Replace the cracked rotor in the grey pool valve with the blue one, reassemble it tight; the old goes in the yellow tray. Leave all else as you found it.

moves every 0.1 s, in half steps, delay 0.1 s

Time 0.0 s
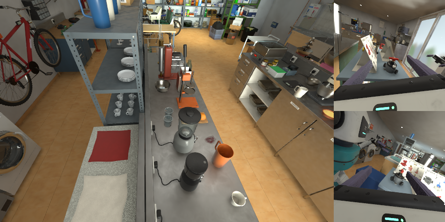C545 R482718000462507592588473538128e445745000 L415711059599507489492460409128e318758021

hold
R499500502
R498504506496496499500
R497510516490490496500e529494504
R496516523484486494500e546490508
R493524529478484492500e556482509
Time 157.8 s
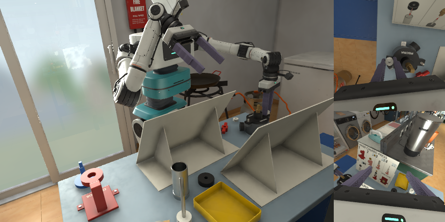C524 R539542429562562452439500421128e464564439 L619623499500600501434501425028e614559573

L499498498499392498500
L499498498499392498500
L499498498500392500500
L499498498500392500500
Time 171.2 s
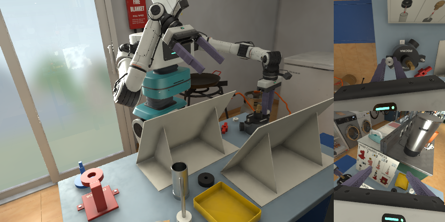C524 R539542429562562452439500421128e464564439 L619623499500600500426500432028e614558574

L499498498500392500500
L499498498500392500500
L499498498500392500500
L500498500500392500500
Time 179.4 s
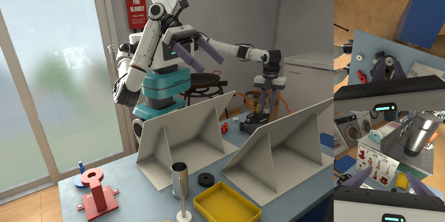C524 R539542429562562452439500421128e464564439 L619621499500600500583500445027e613561573

hold
hold
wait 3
L499486503
L498472505500504500500
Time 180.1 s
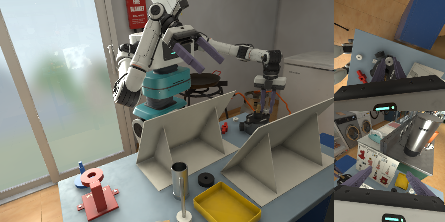C524 R539542429562562452439500421128e464564439 L619621499500600500583500445027e613561573

L491476518500514500500
L484490530500520500500
L480504544501526502500
L474514551501532502500
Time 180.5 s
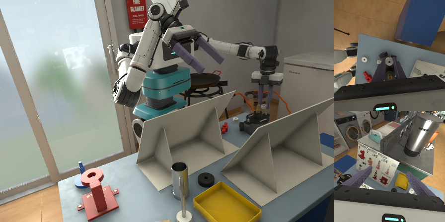C524 R539542429562562452439500421128e464564439 L616617504500600499576499436027e614560577

L472520552501534502500
L474524551503534501500
L475532548502534499500
L478536545500534500500
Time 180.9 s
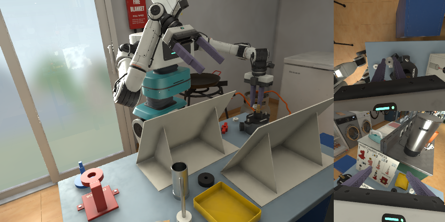C524 R539542429562562452439500421128e464564439 L610622515500600500557500418027e616562588

L480540544501534502500
L481546539501532502500
L485550528500532500500
L489550519500530500500
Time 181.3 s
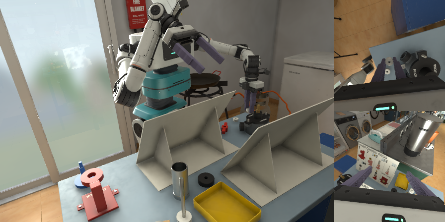C524 R539542429562562452439500421128e464564439 L606632524500600500534500406027e616565598

L496540511500520500500
L498532505500512500500
L498526501
L500522500
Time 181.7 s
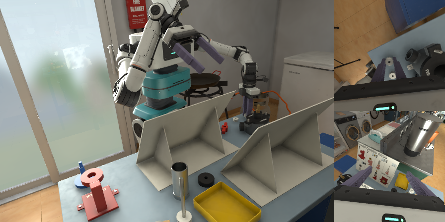C524 R539542429562562452439500421128e464564439 L605640527500600500520500402027e615568601

L500512500500500500500
hold
hold
L500500500500500500515
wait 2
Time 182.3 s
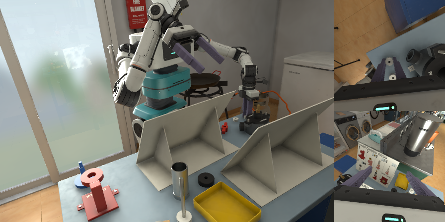C524 R539542429562562452439500421128e464564439 L605643526500600500520500402027e614569600

hold
R503502501500500500460 L500496500
R520508508500496500460e497496499 L500482500
R540516518500494500460e496490497 L502466499499502498500
